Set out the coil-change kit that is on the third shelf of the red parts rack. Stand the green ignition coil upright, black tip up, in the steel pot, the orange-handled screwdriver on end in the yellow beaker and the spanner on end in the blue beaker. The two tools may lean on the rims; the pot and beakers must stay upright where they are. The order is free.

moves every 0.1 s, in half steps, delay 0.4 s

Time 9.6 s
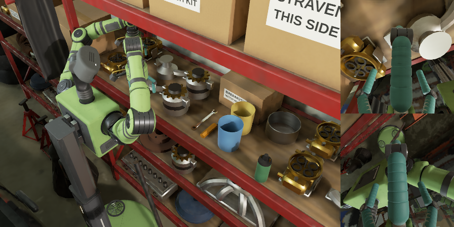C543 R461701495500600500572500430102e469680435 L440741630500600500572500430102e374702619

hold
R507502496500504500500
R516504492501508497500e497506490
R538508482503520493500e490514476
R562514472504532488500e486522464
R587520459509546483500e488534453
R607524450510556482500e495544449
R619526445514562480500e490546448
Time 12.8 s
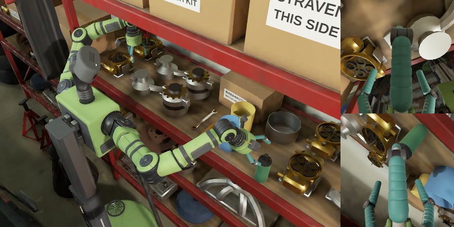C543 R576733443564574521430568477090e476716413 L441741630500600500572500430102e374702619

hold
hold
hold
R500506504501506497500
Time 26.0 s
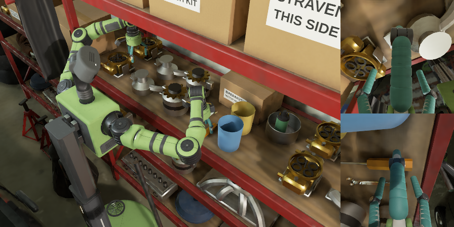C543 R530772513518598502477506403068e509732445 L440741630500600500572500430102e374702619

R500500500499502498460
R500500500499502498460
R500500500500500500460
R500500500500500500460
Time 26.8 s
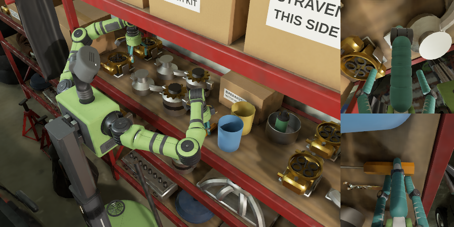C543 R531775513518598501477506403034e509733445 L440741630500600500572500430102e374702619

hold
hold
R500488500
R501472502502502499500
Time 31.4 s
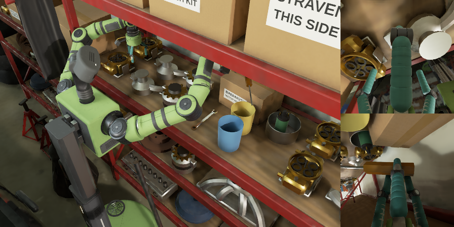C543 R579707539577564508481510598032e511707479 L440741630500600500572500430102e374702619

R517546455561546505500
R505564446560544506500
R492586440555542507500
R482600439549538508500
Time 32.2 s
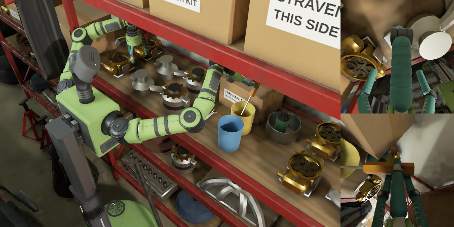C543 R588718528580559508534444576032e514718469 L440741630500600500572500430102e374702619

R494538494504504502500
R498526497
R499516498
R500512500
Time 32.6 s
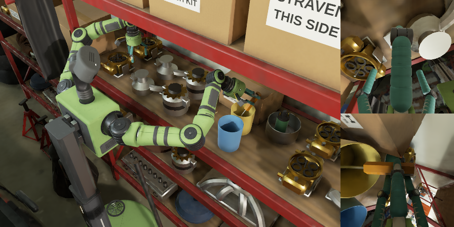C543 R585734520580560508545431557032e513727457 L440741630500600500572500430102e374702619

hold
hold
hold
R500500500500500500515
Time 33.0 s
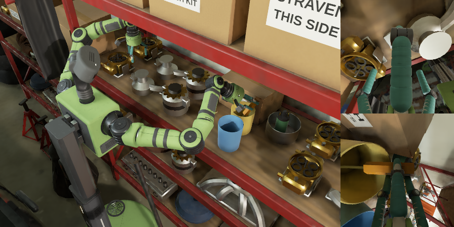C543 R584739519579560508547431555032e512729454 L440741630500600500572500430102e374702619

R500500500500500500513
hold
hold
hold
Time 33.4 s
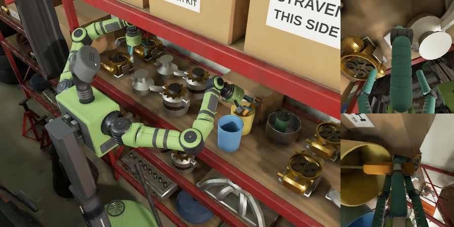C543 R585740519579560508547431555032e512729454 L440741630500600500572500430102e374702619

hold
R493494500
R482486497
R460472496499500503500
R440464497498498508500
R411468500495498519500
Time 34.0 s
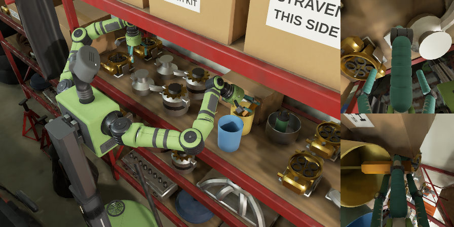C543 R585740519579560508547431555045e512729454 L440741630500600500572500430102e374702619

R392482502493496532514e499470510
R376500507489494544500
R371518507487492552500
R370532508486492558500
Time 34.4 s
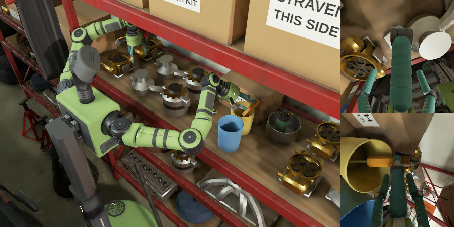C543 R577736519578562508549433556045e512728453 L440741630500600500572500430102e374702619

R371542507487492559500e500478516
R374550508488490561500e497472511
R378556506488490561500e495472503
R380564506489490560500e499488505
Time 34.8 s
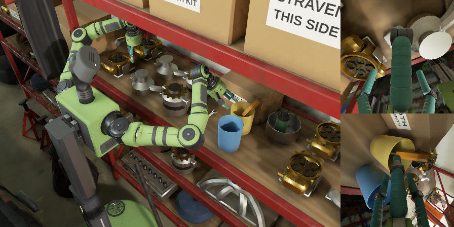C543 R559735520563578507560446560046e512724455 L440741630500600500572500430102e374702619

R389570509490490557500
R411574507493492546500
R439574506496494535500
R464562503
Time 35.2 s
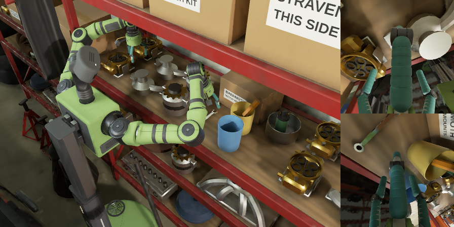C543 R535745521528596503570477567059e512720457 L440741630500600500572500430102e374702619

R482546501
R493524500500500504500
hold
hold
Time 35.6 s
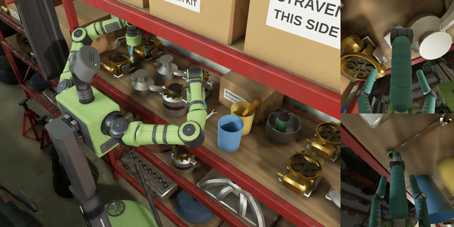C543 R520757523503600500570498571059e512722457 L440741630500600500572500430102e374702619

hold
R500508500
R500520500
R500540500
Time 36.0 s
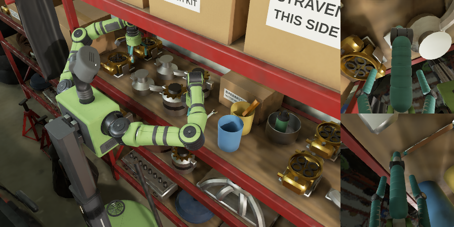C543 R519761523500600500570500571059e512724456 L440741630500600500572500430102e374702619

R500556500
R500562500
R500558500
R500544500
R500532500
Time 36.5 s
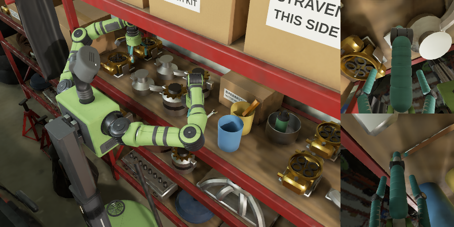C543 R519763523500600500570500571059e512725456 L440741630500600500572500430102e374702619

R500516500
hold
hold
R500500500500500500461
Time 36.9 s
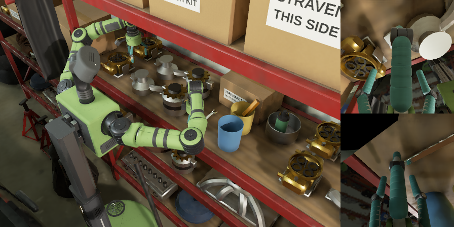C543 R519774523500600500570500571059e512729454 L440741630500600500572500430102e374702619

hold
hold
hold
hold
